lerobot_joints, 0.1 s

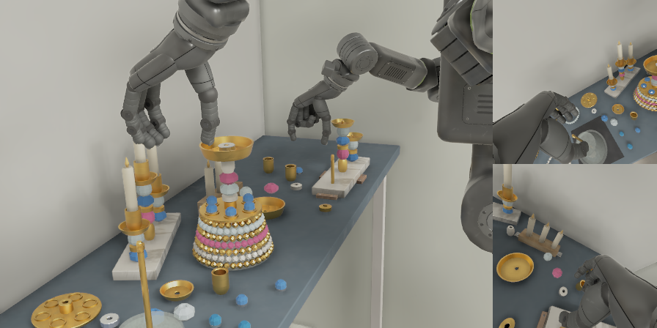R joints 26 52 -36 134 30 -90 64, 392 -230 144, 1 9 -100, 99 -17 0, 43, tips 15 7 124, 15 87 125, 7 44 74, -10 40 66, -21 39 60. L joints 48 117 -42 120 113 -49 13, 330 426 339, 0 -19 -98, -100 0 0, 47, tips 15 -16 124, 21 -78 126, 4 -78 125, -12 -78 122, -27 -80 109. Torso joints 365. Base. Camera -21 1000 518, 40 -86 -32, -91 -41 -5
{"right_j1.pos": 26.4, "right_j2.pos": 52.3, "right_j3.pos": -35.6, "right_j4.pos": 133.8, "right_j5.pos": 30.2, "right_j6.pos": -90.1, "right_j7.pos": 64.3, "right_grip.pos": 45, "right_thumb_x.pos": 14.8, "right_thumb_y.pos": 6.9, "right_thumb_z.pos": 124.2, "right_index_x.pos": 15.1, "right_index_y.pos": 86.6, "right_index_z.pos": 125.5, "right_middle_x.pos": 6.6, "right_middle_y.pos": 43.7, "right_middle_z.pos": 73.8, "right_ring_x.pos": -10.1, "right_ring_y.pos": 40.1, "right_ring_z.pos": 66.1, "right_little_x.pos": -21.1, "right_little_y.pos": 38.9, "right_little_z.pos": 59.5, "left_j1.pos": 47.6, "left_j2.pos": 116.7, "left_j3.pos": -42.4, "left_j4.pos": 119.7, "left_j5.pos": 113.0, "left_j6.pos": -49.5, "left_j7.pos": 12.6, "left_grip.pos": 49, "left_thumb_x.pos": 15.3, "left_thumb_y.pos": -15.7, "left_thumb_z.pos": 124.3, "left_index_x.pos": 20.9, "left_index_y.pos": -78.2, "left_index_z.pos": 125.5, "left_middle_x.pos": 4.1, "left_middle_y.pos": -78.1, "left_middle_z.pos": 125.3, "left_ring_x.pos": -12.4, "left_ring_y.pos": -78.3, "left_ring_z.pos": 121.7, "left_little_x.pos": -27.4, "left_little_y.pos": -80.3, "left_little_z.pos": 109.3, "t1.pos": 364.7, "forward.pos": 0.0, "left.pos": 0.0, "turn_left.pos": 0.0}

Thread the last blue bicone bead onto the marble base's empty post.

{"right_j1.pos": 26.9, "right_j2.pos": 51.5, "right_j3.pos": -36.1, "right_j4.pos": 133.9, "right_j5.pos": 29.7, "right_j6.pos": -91.0, "right_j7.pos": 64.4, "right_grip.pos": 46, "right_thumb_x.pos": 14.7, "right_thumb_y.pos": 6.2, "right_thumb_z.pos": 124.2, "right_index_x.pos": 15.2, "right_index_y.pos": 86.9, "right_index_z.pos": 125.4, "right_middle_x.pos": 6.6, "right_middle_y.pos": 43.7, "right_middle_z.pos": 73.9, "right_ring_x.pos": -10.1, "right_ring_y.pos": 40.2, "right_ring_z.pos": 65.9, "right_little_x.pos": -20.8, "right_little_y.pos": 38.9, "right_little_z.pos": 59.5, "left_j1.pos": 47.9, "left_j2.pos": 116.6, "left_j3.pos": -43.2, "left_j4.pos": 119.0, "left_j5.pos": 113.5, "left_j6.pos": -49.4, "left_j7.pos": 11.6, "left_grip.pos": 50, "left_thumb_x.pos": 15.4, "left_thumb_y.pos": -15.5, "left_thumb_z.pos": 124.3, "left_index_x.pos": 20.9, "left_index_y.pos": -78.4, "left_index_z.pos": 125.6, "left_middle_x.pos": 4.1, "left_middle_y.pos": -78.2, "left_middle_z.pos": 125.3, "left_ring_x.pos": -12.4, "left_ring_y.pos": -78.1, "left_ring_z.pos": 121.7, "left_little_x.pos": -27.4, "left_little_y.pos": -80.1, "left_little_z.pos": 109.3, "t1.pos": 364.7, "forward.pos": -8.7, "left.pos": 38.9, "turn_left.pos": 0.0}
